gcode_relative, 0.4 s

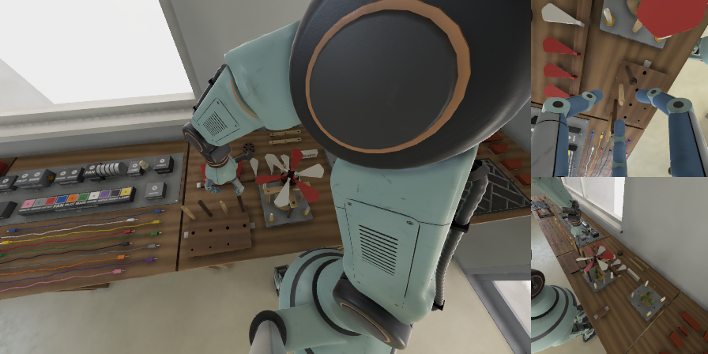R 333 284 222, 1 -1 -100, -98 22 -1, 55, tips 0 -35 146, 30 18 146, -30 18 146. Base. Camera 35 200 754, 51 -7 -86, -15 -99 0

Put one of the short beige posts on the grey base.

G91 G1 X-20.3 Y35.0 Z-43.6 A0.2 B0.3 C6.4 S55.2
